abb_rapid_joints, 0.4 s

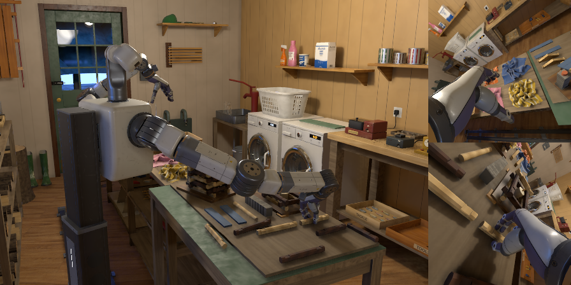R joints 51 46 -38 39 96 -76 -105, 623 -474 29, 22 -5 -97, 24 97 0, 29, tips 15 25 124, 24 69 126, 6 69 125, -10 40 66, -22 39 59. L joints 107 76 -68 110 -94 93 -147, 479 380 436, 0 0 -100, -100 0 0, 96, tips 15 12 123, 21 -106 124, 4 -106 125, -13 -107 122, -28 -104 102. Torso joints 753. Base. Camera -593 -1330 685, 62 75 -23, 77 -64 0
T_ROB_R: MoveAbsJ [51.4,45.8,-37.8,38.7,96.1,-76.0,-104.8], vmax, fine, tool0;
T_ROB_R: g_MoveTo 29.2;
T_ROB_R: Set_thumb [15.2,24.7,124.4];
T_ROB_R: Set_index [23.7,68.5,125.8];
T_ROB_R: Set_middle [6.3,69.2,125.5];
T_ROB_R: Set_ring [-9.8,40.0,66.0];
T_ROB_R: Set_little [-21.6,39.1,59.5];
T_ROB_L: MoveAbsJ [106.6,76.3,-68.3,110.1,-93.8,93.3,-147.2], vmax, fine, tool0;
T_ROB_L: g_MoveTo 96.0;
T_ROB_L: Set_thumb [15.1,12.0,123.1];
T_ROB_L: Set_index [21.1,-105.6,124.2];
T_ROB_L: Set_middle [4.0,-106.2,125.3];
T_ROB_L: Set_ring [-12.6,-106.9,121.5];
T_ROB_L: Set_little [-28.2,-104.4,102.2];
Set_torso [753.4];
Set_base [0.0,0.0,0.0];

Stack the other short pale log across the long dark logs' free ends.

T_ROB_R: MoveAbsJ [51.3,45.9,-37.8,39.1,96.1,-76.0,-104.5], vmax, fine, tool0;
T_ROB_R: g_MoveTo 19.9;
T_ROB_R: Set_thumb [15.2,29.7,124.4];
T_ROB_R: Set_index [23.7,63.3,125.3];
T_ROB_R: Set_middle [6.3,64.2,125.5];
T_ROB_R: Set_ring [-9.8,40.0,65.9];
T_ROB_R: Set_little [-21.1,39.2,59.0];
Set_base [0.0,0.1,0.0];
